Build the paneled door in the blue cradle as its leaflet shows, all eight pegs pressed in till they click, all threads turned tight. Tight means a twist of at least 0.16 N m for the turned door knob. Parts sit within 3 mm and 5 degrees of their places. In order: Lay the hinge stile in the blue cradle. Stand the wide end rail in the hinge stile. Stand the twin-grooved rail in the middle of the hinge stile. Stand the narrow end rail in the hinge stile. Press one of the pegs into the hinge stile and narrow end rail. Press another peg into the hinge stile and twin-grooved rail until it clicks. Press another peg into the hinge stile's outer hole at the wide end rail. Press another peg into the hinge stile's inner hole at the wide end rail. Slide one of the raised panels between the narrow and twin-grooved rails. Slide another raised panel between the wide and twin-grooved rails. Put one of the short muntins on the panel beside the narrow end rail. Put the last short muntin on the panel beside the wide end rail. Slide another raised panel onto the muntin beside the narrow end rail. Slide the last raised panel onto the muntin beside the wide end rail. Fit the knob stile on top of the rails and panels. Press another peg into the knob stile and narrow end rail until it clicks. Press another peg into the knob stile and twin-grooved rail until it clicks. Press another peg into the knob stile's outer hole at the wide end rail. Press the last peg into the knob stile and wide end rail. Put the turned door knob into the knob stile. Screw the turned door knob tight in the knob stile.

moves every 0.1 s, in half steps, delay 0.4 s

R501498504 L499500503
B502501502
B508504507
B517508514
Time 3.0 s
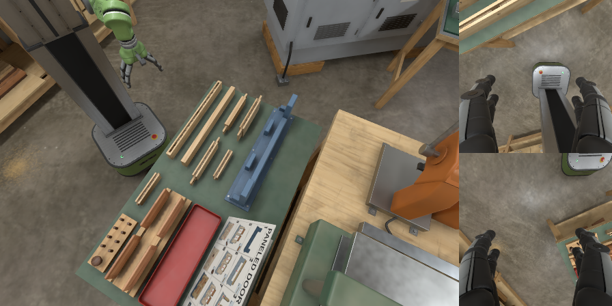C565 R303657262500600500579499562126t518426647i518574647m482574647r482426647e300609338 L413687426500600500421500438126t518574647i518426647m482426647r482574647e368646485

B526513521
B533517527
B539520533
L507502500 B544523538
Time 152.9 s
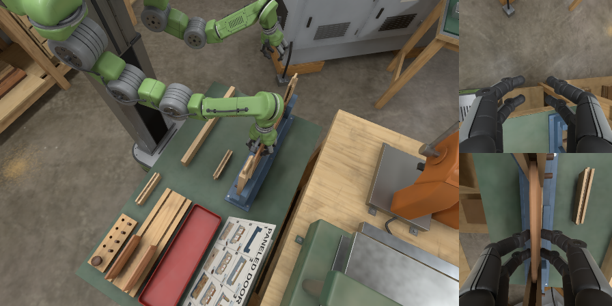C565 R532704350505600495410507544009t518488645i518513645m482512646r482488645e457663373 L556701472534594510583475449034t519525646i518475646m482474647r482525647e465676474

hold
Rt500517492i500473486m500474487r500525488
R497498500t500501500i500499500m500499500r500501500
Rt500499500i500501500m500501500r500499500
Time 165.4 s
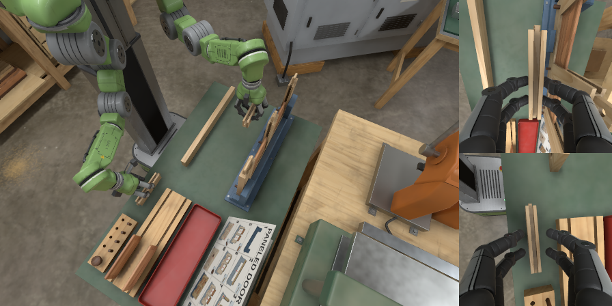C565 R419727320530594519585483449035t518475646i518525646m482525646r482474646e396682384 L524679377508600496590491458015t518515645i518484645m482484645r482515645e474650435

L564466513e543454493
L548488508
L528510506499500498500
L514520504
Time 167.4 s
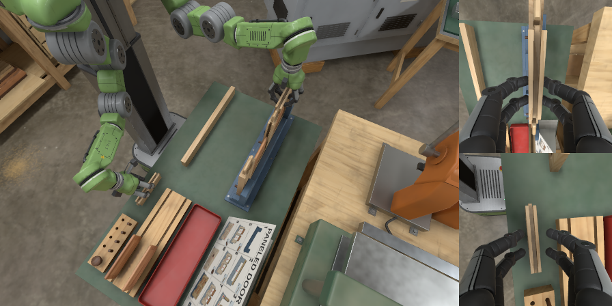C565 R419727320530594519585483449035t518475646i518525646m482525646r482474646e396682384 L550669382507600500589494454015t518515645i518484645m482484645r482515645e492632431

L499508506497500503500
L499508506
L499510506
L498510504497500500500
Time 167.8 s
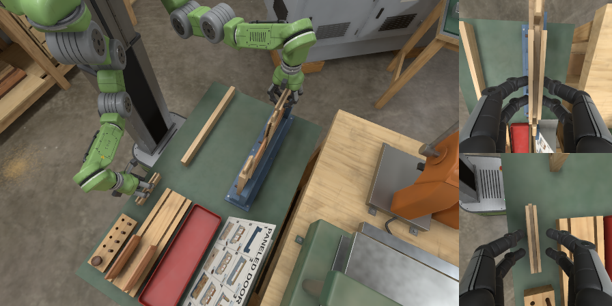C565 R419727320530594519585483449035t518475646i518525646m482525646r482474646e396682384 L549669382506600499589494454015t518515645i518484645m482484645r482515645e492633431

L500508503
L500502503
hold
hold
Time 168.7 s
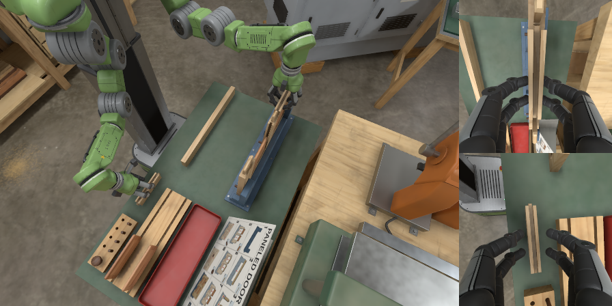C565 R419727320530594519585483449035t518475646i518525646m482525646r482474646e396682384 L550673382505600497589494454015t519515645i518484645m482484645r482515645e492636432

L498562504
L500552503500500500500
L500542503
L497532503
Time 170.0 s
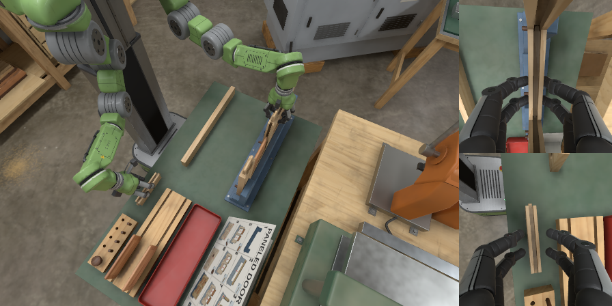C565 R419727320530594519585483449035t518475646i518525646m482525646r482474646e396682384 L550696382505600497589494454015t519515645i518484645m482484645r482515645e490653434

R504532505 Lt500501500i500500501m500500501r500500501
R504538505500500500500t500502500i500498500m500498500r500502500 Lt500501500i500499500m500499500r500501500
R501530504t500508500i500492500m500492500r500508500 L498498504t500501500i500499500m500499500r500501500
R500518503t500512500i500488500m500488500r500511500 L497494503t500501499i500499499m500499499r500501499
R500506503t500505500i500495500m500496500r500505500 L497482503t500505500i500495500m500495500r500506500
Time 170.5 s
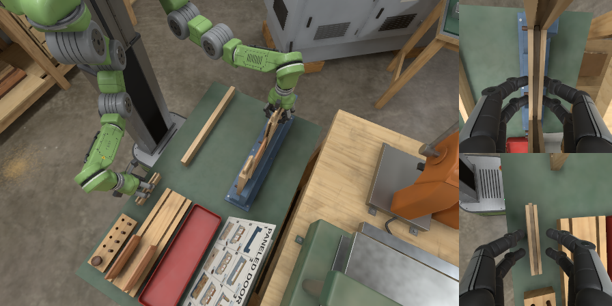C565 R419730320530594519585483450035t518475646i518525646m482525646r482474646e396683384 L550696382505600497589494454016t519515645i518484645m482484646r482516645e490653434

Rt500508497i500487495m500487495r500513496 L494470505t500508501i500493500m500493500r500507500
Rt500521490i500469484m500470484r500529485 L482460512t500506502i500495501r500506501
Rt500532480i500456470m500456470r500543471 L467458519m500497500
Rt500533479i500456469m500456470r500544469 L450460527i500499500
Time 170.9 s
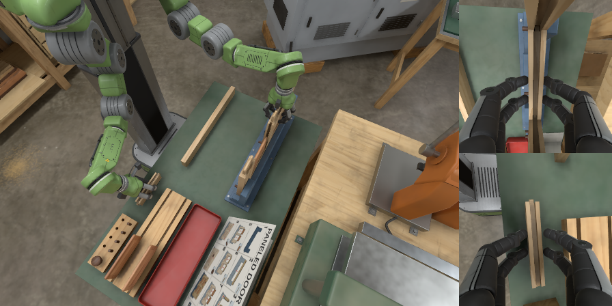C565 R420736320530594519585483450025t518480647i518521647m482521647r482478646e396687384 L549695382505600497589494454021t519518645i518481646m482481646r482518646e490653434

R498494501i500457470m500458471 L436464536t499500500
R498474501t500532480r500543470 L433474538
R498450504 L438484535
R500432503 L452492526
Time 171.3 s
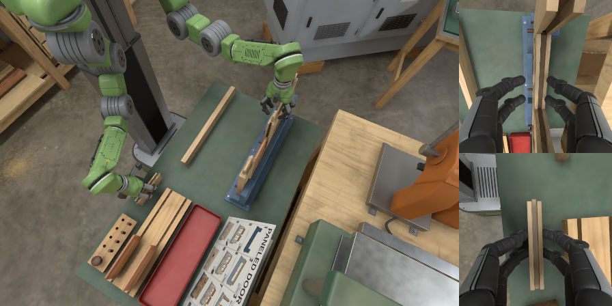C565 R420736320530594519585483450016t518484646i518516645m482515645r482483645e396687385 L546688384505600497589494454034t519525647i518475647m482475646r482525646e488650435

R501428502 L467496519
R501452502 L483498511
R498482501
hold
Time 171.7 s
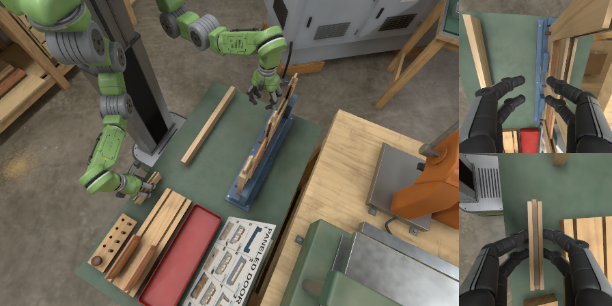C565 R420731320530594519585483450015t518485645i518516645m482515645r482484645e396685384 L533682391506600496589493454034t518525647i518475646m482475646r482525646e478650443

hold
hold
R500498503
R506496501 L500500510
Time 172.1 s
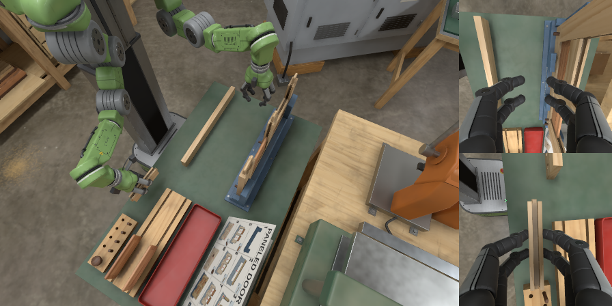C565 R420721320530594519585483450015t518485645i518516645m482515645r482484645e396679384 L528682394505600497589494454034t518525647i518475646m482475646r482525646e474650445

R516494495502500499500 L506504521500500497500
R533490486 L513510538501500494500
R551482477500498497500 L519518559502502490500
R570472475501498494500 L527522578503502487500
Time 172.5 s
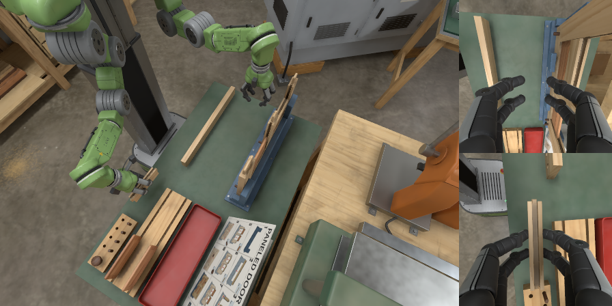C565 R420721320530594519585483450015t518485645i518516645m482515645r482484645e396679384 L528682394505600497589494454034t518525647i518475646m482475646r482525646e474649445

R585464478501500494500 L533526594503500487500e485548545
R593458484501500494500e513498474 L535528603504500486500e485552545
R596452495e526470471 L534528606504500486500
R596444507499502496500e528464480 L534524606506500488500
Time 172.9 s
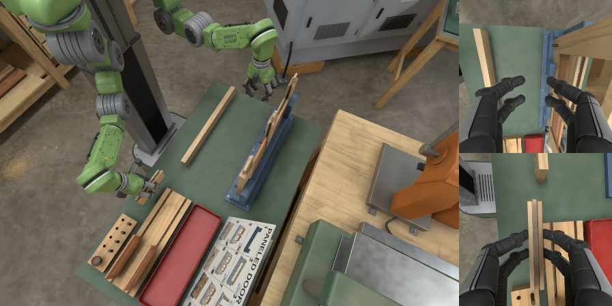C565 R429719316531593520585483450015t518485645i518516645m482515645r482484645e397679379 L532685403510599498588490453034t518525647i518475646m482475646r482525646e473653449

R592442521497504497500e524474491 L534526606507500489500
R588444532497504497500 L534526606508500491500
R585442542496504498500 L534524606508500491500
R583442546 L533524604507502489500
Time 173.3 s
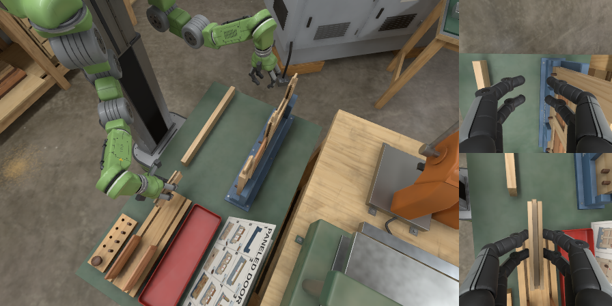C565 R449710313533592521585481450015t518485645i518516645m482515645r482484645e402676370 L540690425520598500586482453034t518525647i518475646m482475646r482525646e469663459

R580442548498502501500 L533524604508502491500
R580442548500500503500 L531520599508500491500
R583442546500500503500 L526516587508500491500
R584440543500498503500 L517514569507500492500
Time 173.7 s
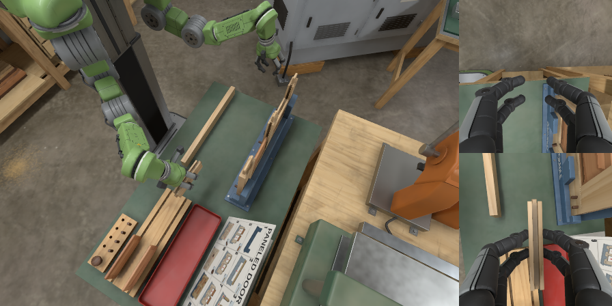C565 R466700319534592519583480448015t518485645i518516645m482515645r482484645e408671369 L547695445526597504585479452034t518525647i518475646m482475646r482525646e466669467

R583440539503498503500 L511510548505500493500
R584438535503496503500 L504504527
R585438529503496503500 L502500512
R585438529503496503500
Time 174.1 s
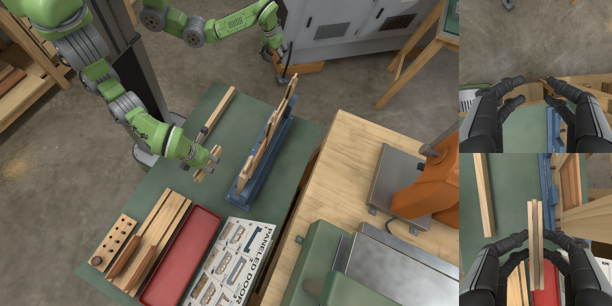C565 R486686330531593518584482448015t518485645i518516645m482515645r482484645e417666367 L554700467533594509583476450034t518525647i518475646m482475646r482525646e465674473

R587436528503496503500
R584440525503496503500
R580446523503496500500
R568460520503498500500
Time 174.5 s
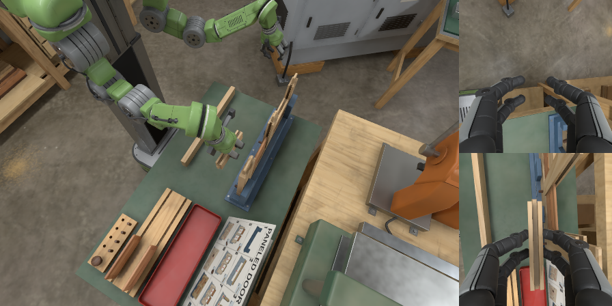C565 R505674338527594521586487450015t518485645i518516645m482515645r482484645e431654364 L556701472535593510582475449034t518525647i518475646m482475646r482525646e464675474

R551478515503498500500
R532498508
R514516501
R504524499499500498500
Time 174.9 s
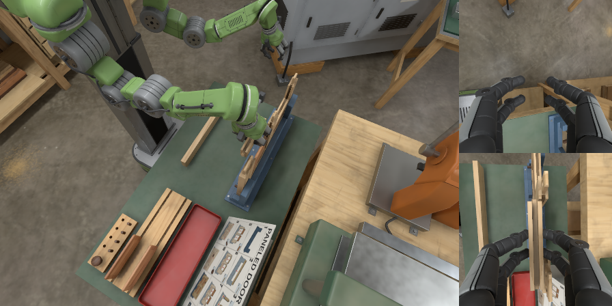C565 R521663343523595523588491453015t518485645i518516645m482515645r482484645e447640361 L556702472535593510582475449034t518525647i518475646m482475646r482525646e464675474

R499520498
R497512500
hold
hold
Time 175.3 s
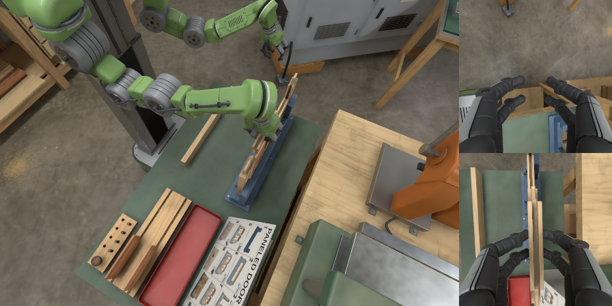C565 R530663345522594525588492453015t518485645i518516645m482515645r482484645e455638360 L556702472535593510582475449034t518525647i518475646m482475646r482525646e464675474

hold
hold
L497498500
R495498497 L496498498
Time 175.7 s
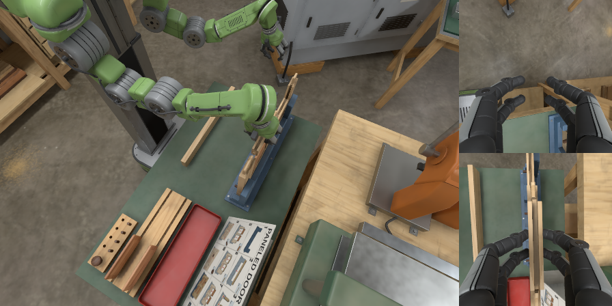C565 R530665345522595524588492453015t518485645i518516645m482515645r482484645e455641360 L556702472535593510582475449034t518525647i518475646m482475646r482525646e464675474

hold
Ri500457471m500458473r500543470
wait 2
R496500501502500499500
R496504501506500498500
R496506501507500499500
R497506500e499500496
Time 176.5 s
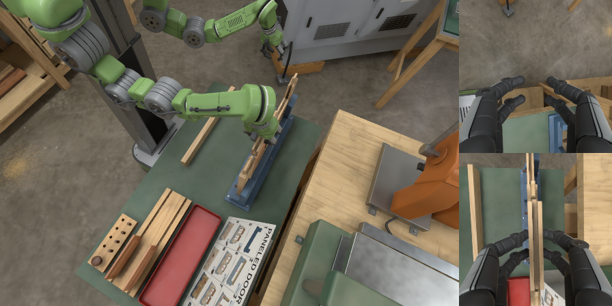C565 R530665344522595524588492453015t518485645i518516645m482515645r482484645e455641360 L556701472535593510582475449034t518525647i518475646m482475646r482525646e464675474

R497506500e497496500 Le502500499
R497508503e498500501
R496506501e498500501 Le503504500
R496500498e500498497
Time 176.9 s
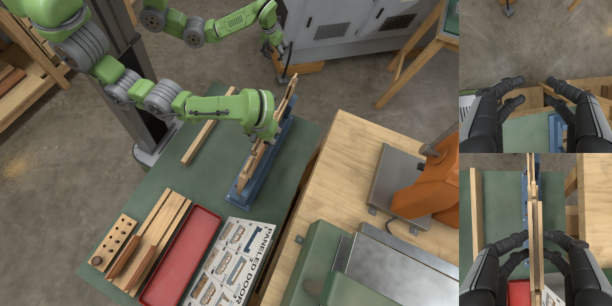C565 R530666345522594527588493453015t518485645i518516645m482515645r482484645e454643359 L556701472535593510582475449034t518525647i518475646m482475646r482525646e464675474

R496502495497500500500e500496500 Le504502499
R497504500496500501500
R497506503496500501500
R497508503497500503500
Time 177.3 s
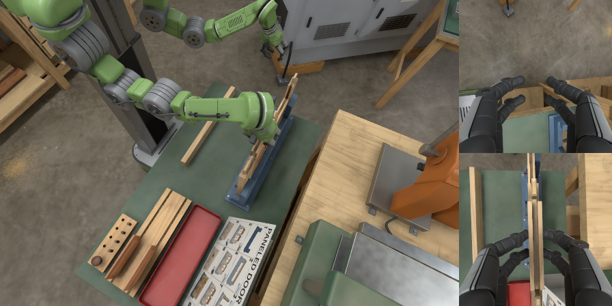C565 R529668345522593528588493453015t518485645i518516645m482515645r482484645e453642360 L556701472535593510582475449034t518525647i518475646m482475646r482525646e464675474

R498510501
R498510501
R498510501
R496506501
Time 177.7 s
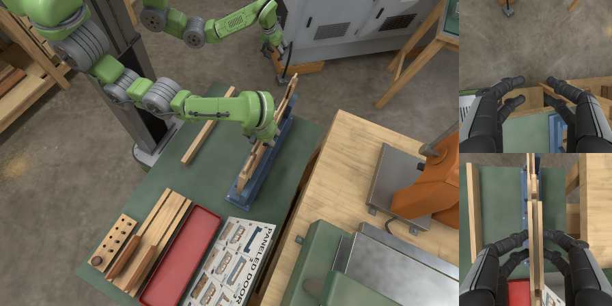C565 R529669344522594526588492453015t518485645i518516645m482515645r482484645e453642360 L556701472534593510582475449034t518525647i518475646m482475646r482525646e464676474

hold
R497498500497500500500
hold
hold
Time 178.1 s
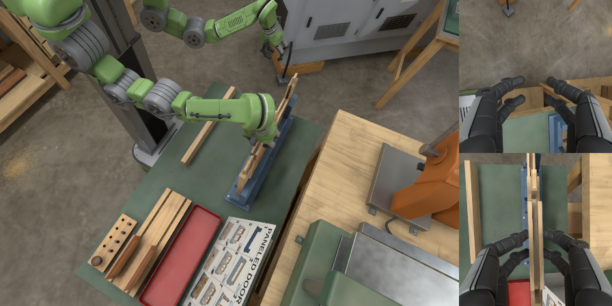C565 R530672345521595525588493453015t518485645i518516645m482515645r482484645e453644361 L556701472534593510582475449034t518525647i518475646m482475646r482525646e464676474

R497504500
R497516500
R496534501
R496550501
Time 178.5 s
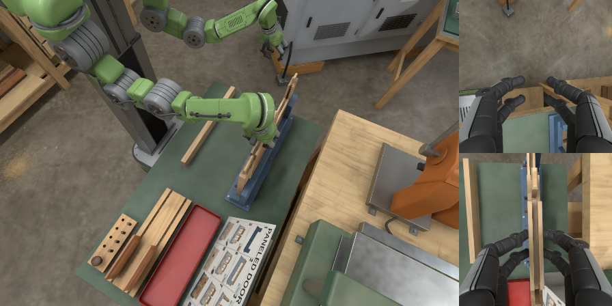C565 R529672344521595524588492454015t518485645i518516645m482515645r482484645e453644361 L556701472535593510582475449034t518525647i518475646m482475646r482525646e464676474

R498558501
R498562501
R497556500
R497546500
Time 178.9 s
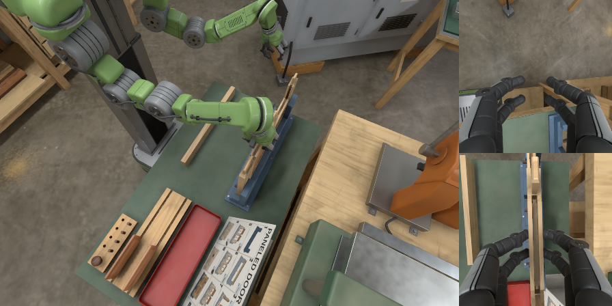C565 R529676345521595524588493454015t518485645i518516645m482515645r482484645e453647361 L556701472535593510582475449034t518525647i518475646m482475646r482525646e464676474

R497532500
R497524503
R497514500
R497510500
